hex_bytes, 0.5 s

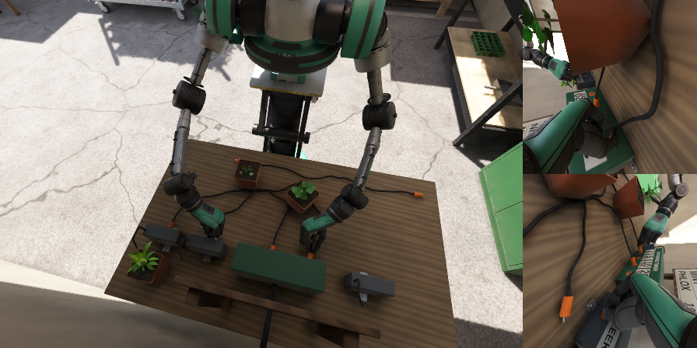R -191 787 224, -17 85 -50, 98 16 -7, 0, tips 14 41 123, 18 52 126, 6 44 68, -10 42 60, -22 40 55. L 133 794 176, -11 62 -77, 97 -10 -22, 0, tips 15 -35 125, 17 -52 126, 7 -43 71, -10 -40 63, -21 -39 57. Base. Camera 837, -3 86 50, 100 3 0

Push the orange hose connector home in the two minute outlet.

800800800800800800FFF80080080080080080080080080080080080080080080074B80E883800800800FFF7FA7ED8018018137FD8007FF7CD8028037CE7FE7FF7DD7FB801803
